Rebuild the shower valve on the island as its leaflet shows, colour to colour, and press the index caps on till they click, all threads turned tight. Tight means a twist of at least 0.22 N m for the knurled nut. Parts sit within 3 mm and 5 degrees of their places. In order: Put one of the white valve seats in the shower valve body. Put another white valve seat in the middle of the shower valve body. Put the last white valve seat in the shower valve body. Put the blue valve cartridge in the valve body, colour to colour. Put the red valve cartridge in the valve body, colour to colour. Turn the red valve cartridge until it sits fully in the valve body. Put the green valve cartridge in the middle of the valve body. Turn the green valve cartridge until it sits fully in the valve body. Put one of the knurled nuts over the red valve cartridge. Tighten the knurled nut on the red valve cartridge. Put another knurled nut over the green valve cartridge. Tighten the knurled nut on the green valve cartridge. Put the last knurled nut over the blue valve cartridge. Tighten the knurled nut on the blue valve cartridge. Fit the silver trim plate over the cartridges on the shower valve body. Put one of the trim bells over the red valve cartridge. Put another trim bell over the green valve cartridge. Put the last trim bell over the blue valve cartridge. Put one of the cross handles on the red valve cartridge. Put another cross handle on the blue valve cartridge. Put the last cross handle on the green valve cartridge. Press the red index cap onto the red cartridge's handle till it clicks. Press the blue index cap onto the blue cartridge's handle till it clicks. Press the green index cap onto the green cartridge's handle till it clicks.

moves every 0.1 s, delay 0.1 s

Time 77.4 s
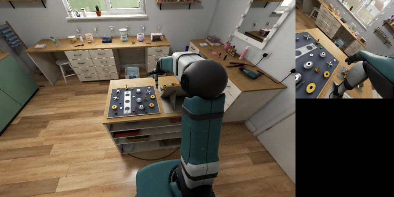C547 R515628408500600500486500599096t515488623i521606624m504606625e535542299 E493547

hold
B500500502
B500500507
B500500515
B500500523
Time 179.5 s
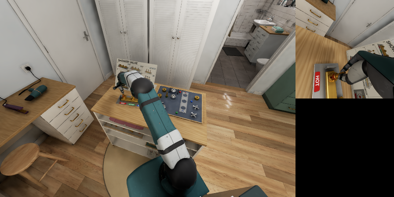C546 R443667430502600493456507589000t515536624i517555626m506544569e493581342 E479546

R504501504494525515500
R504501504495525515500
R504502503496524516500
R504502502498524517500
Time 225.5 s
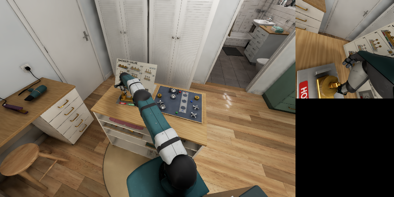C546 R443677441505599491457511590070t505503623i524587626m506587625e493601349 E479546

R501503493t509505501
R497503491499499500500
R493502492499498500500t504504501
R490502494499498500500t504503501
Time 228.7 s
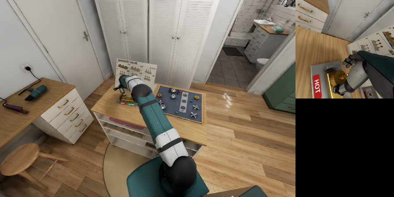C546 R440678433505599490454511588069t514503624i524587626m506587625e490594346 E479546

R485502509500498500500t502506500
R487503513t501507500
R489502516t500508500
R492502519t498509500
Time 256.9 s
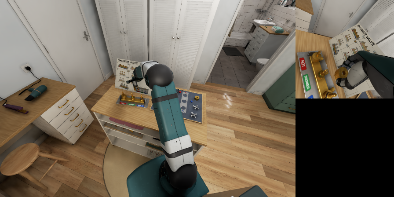C546 R467652427500600499465501593033t515522624i524570626m506571625e507561333 E479546

R478511497
R490507500
hold
R498501502500500500500
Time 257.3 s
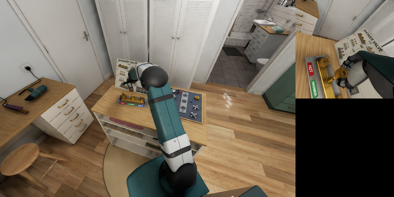C546 R463655426500600499463501593033t515522624i524570626m506571625e505563333 E479546

hold
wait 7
R501501502
R502501502
R502501502
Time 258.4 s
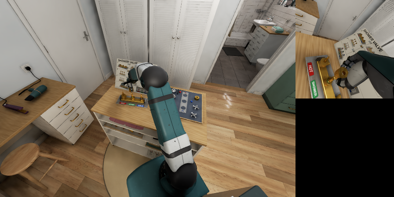C546 R464655426500600499463501593033t515522624i524570626m506571625e505562333 E479546

hold
hold
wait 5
Rt500513497m500494499
R499505502499501501500
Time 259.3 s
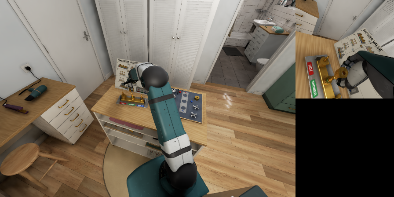C546 R464655426500600499463501593033t515522624i524570626m506571625e505562333 E479546

R498514501499503502500
R498521501500503502500
R499522502500502501500
R499523502
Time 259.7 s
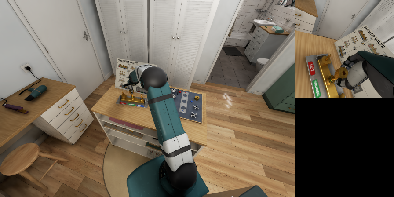C546 R464662425498600499466501594033t515522624i524569626m506571625e504565335 E479546

R499523502
R499523503500500500500
R500524503
R500522503
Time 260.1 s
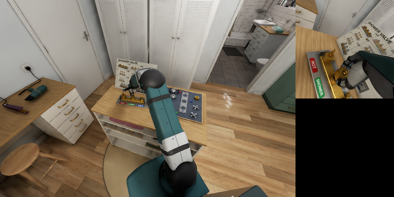C546 R464673426498600498466501594033t515522624i524569626m506571625e503570339 E479546

R499517502
R499511502
R499506502
hold
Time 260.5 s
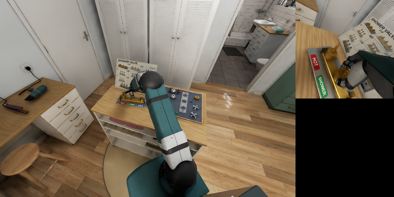C546 R464676426498600499466500594034t515521624i524570626m506571625e502572340 E479546

hold
Rt501508499i500496499m500497499
Rt500501500i500499500m500499500
Rt500498500i500502500m500502500
Rt500496500i500504500m500504500
Rt500491500i500511500m500509500
Rt500485500i499518500m500516500
Rt501488500i499514500m500513500
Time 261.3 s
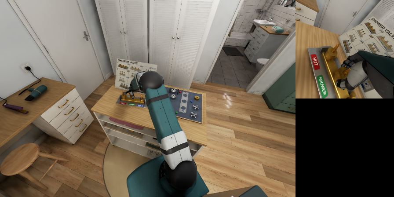C546 R464676426498600499466501594047t514515624i524577626m506578626e502572340 E479546

Rt501493500i500507500m500507500
hold
hold
R500502505499500499500
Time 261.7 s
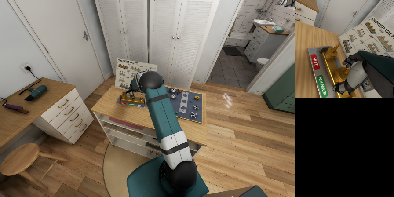C546 R464676426498600499466501594067t515506624i524588626m506587626e502572340 E479546

R501503509497499498500
R501505512495499496500
R501505514494498496500
R497504512495498497500
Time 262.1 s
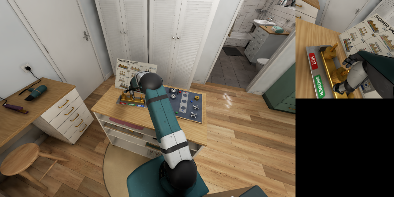C546 R465677430503600491464509593067t515506624i524588626m506587626e502577343 E479546

R490502507497498498500
R485501503499498500500t500501500
R484501503500498500500
R485502506500498500500
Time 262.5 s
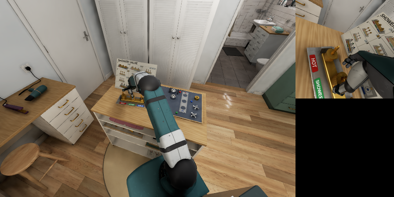C546 R459678430505599489461511592071t514502624i524588626m506587626e499580344 E479546

R487502510t502506501
R489502513t501508501
R491502516t499510501
R494501518t497511500
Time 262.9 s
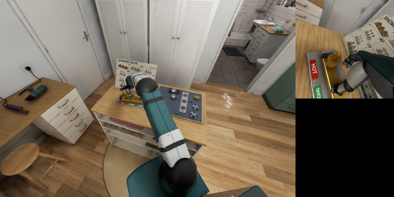C546 R456677434504599489461511591071t520502625i524588626m506587626e498585346 E479546

R498502519t494510500
R503502518501501500500t493507499
R508503517t491504499
R512503513500502500500t491500499
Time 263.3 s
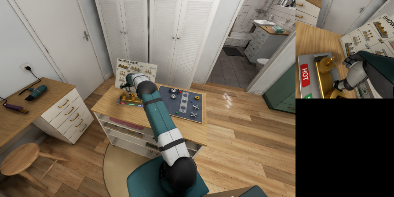C546 R457677439504599490462511592059t517514624i524588626m506587626e498591348 E479546

R514502508500502500500t493496500
R514502503500502500500t495494500
R513502498t497492500
R510502494500501500500t499492500
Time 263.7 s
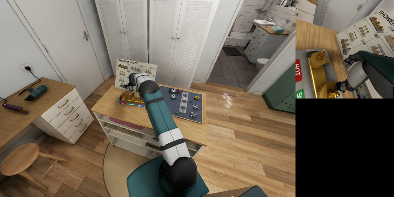C546 R463678440504599490465511593061t510512624i524588626m506587626e501589348 E479546

R506502491t502492500
R503502490t503493500
R501502489t505493500
R497502489500499500500t506494500
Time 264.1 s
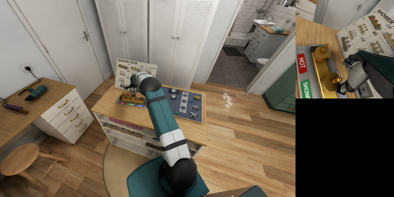C546 R465678434504599490465511593069t510504624i524588626m506587626e502582346 E479546

R493501490500498500500t507497500
R490502493t506500501
R487502497499498500500t505502501
R485502500t503503501
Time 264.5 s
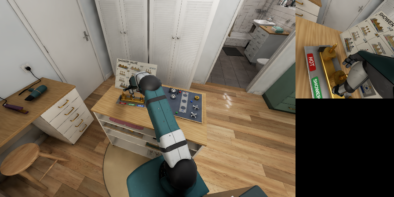C546 R462678430504599490463511592072t516501624i524588626m506587626e500580344 E479546

R485502504500498500500t502504500
R486502508500498500500t501506500
R489501512t500506500
R491502514t498507500
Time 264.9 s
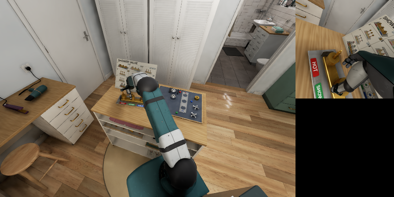C546 R457678432504599490461511591071t520502624i524588626m506587626e498584345 E479546

R494502516t496507500
R497502518t494508500
R501502519500501500500t493507500
R506502518500501500500t490505500
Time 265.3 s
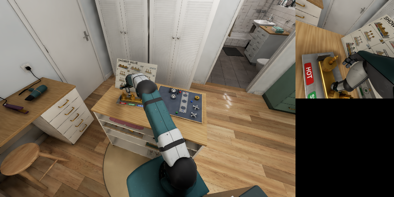C546 R456678438504599490462511592064t522508624i524588626m506587626e498589348 E479546

R511503515500502500500t489503500
R514503510500502500500t490498500
R514502504t493495500
R513502499500501500500t495494500
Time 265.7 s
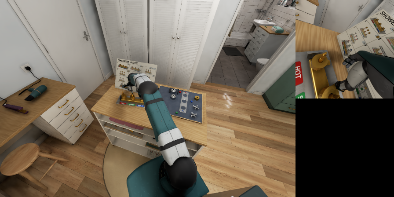C546 R462678440504599490465511593060t511513624i524588626m506587626e500590349 E479546

R511502495500501500500t498493500
R508503492500501500500t500492500
R505502490t503493500
R501502490t505495500
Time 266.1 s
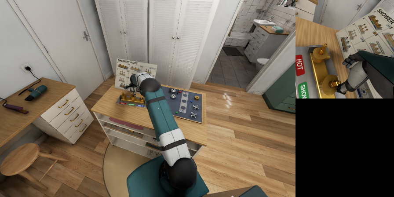C546 R465678436504599490466511593067t509506624i524588626m506587626e502584347 E479546

R498502490500499500500t506496500
R494501490t507498500
R490501492499498500500t507500500
R491501496t506502500
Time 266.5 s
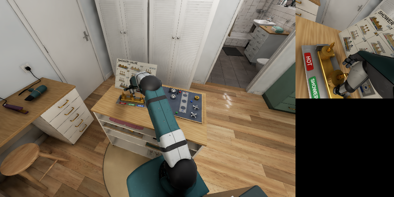C546 R463678431504599490464511593072t514501624i524588626m506587626e501580345 E479546

R495502500t504504500
R497502502500500500500t502504500
Rt501505500
Rt501505500
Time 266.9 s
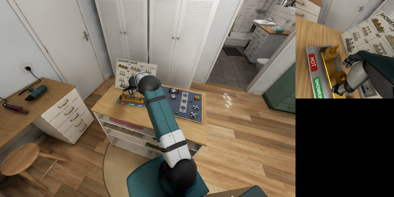C546 R462678430504599490463511592070t517503624i524588626m506587626e501580344 E479546

R496502503500499500500t501506500
R490502503
R486502505500498500500t500507501
R486502509
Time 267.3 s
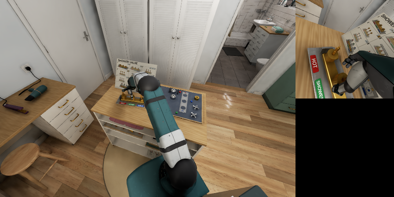C546 R459678430504599490461511592070t517503624i524588626m506587626e499581345 E479546

R488501512500499500500t499508501
R490502515
R493502517t496510500
R497502519t494509500
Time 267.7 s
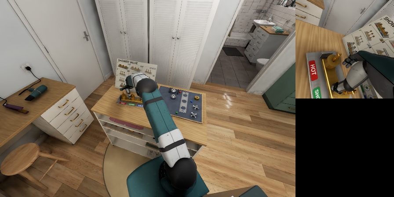C546 R455678435504599490461511591064t521509625i524588626m506587626e498586346 E479546

R501502519500501500500t492506500
R506502518500502500500t490503500
R511503515t491500499
R514503510500502500500t494497499
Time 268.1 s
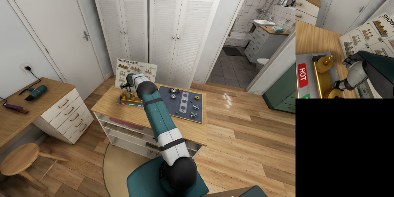C546 R458678440504599490463511592058t514515625i524588626m506587626e499591349 E479546

R515502504500502500500t496494499
R514501499500502500500t499493500
R511502494t501493500
R507503491t502492500
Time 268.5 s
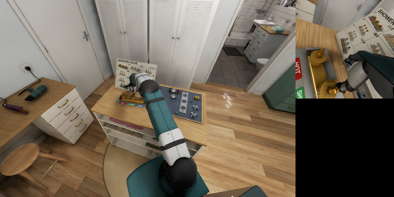C546 R464678439504599490466510593061t510512624i524588626m506587626e501587348 E479546

R504502489t503492500
R500502488t505492500
R496502489499499500500t506493500
R492502490500498500500t508496501
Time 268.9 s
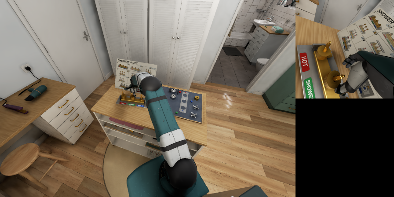C546 R465678433504599490465511593070t511503624i524588626m506587626e502582346 E479546

R489502493500498500500t507500501
R486501497499498500500
R485502501499498500500t503504500
R485502505500498500500t501505500
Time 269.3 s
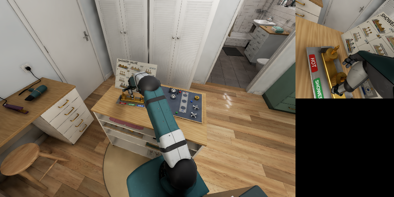C546 R460678430504599490462511592072t518501624i524588626m506587626e499581345 E479546

R487502509t500506500
R489502512500499500500t499507500
R491502515t498507500
R494502518500500500500t496508500
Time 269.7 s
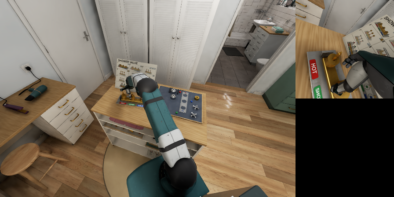C546 R456678434505599490461511591070t521503624i524588626m506587626e498586346 E479546

R498502519500501500500t494508500
R504502519500501500500t492506500
R509502517500502500500t490504500
R513503513500502500500t489500500
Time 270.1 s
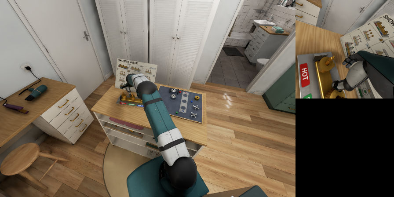C546 R458678440504599490463511592060t517513624i524588626m506587626e498591348 E479546

R514503507500502500500t491497500
R514503501t494495500
R513502496500501500500t497494500
R510502492t499492500
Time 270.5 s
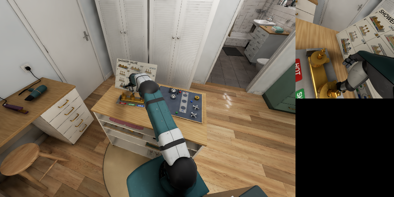C546 R463678440504599490465511593060t510512624i524588626m506587626e501588348 E479546

R506502490t501492500
R502502489t503492500
R499502489t505493500
R495502489500499500500t507495500
